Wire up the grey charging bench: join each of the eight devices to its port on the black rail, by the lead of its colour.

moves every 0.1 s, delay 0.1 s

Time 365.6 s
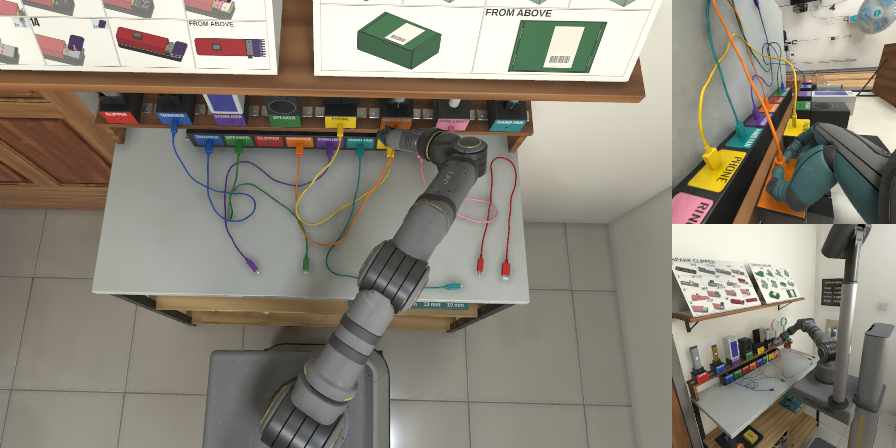C573 R531753380495574567400492502002t517529590i515549591m506538553e521689289

R502500504499487479500
R501500504499495491500
R500500503500507510500
R499500504501515523500
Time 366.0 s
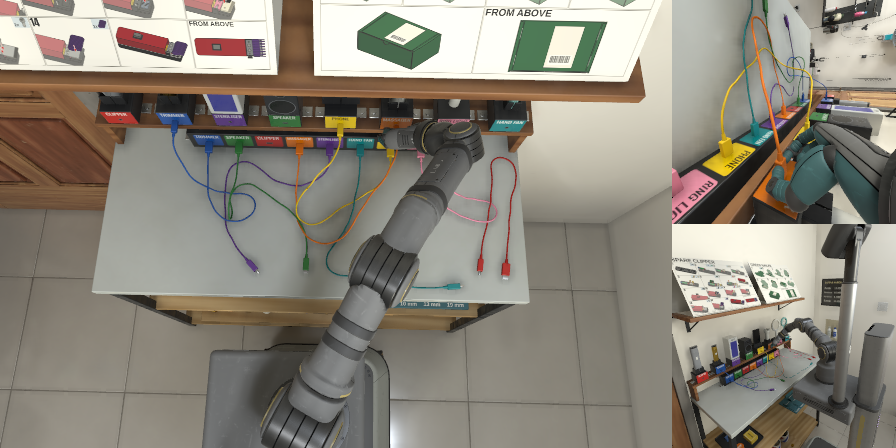C573 R531753380500575566400505494002t517529590i515549591m506538553e518689291

R499500503501514521500
R500500503500507510500
R501500503500498497500
R501501503500492489500t500522484
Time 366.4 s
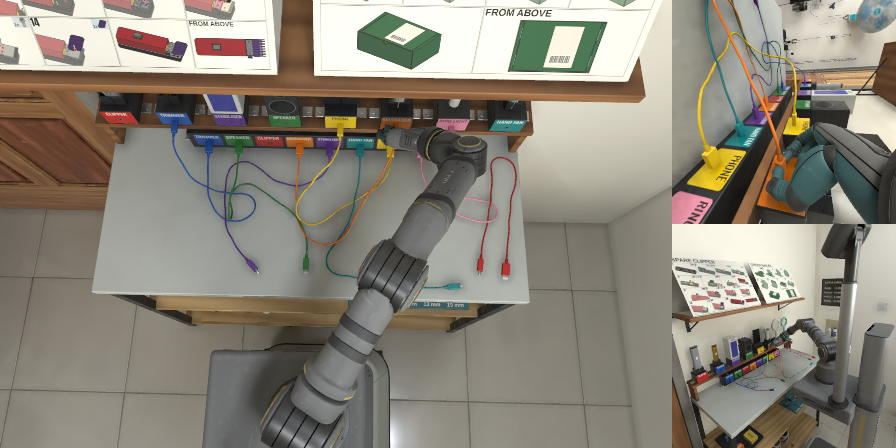C573 R531753380495574567401489505002t517529590i515549591m506538553e521690289

R501501503500493489500
hold
hold
hold
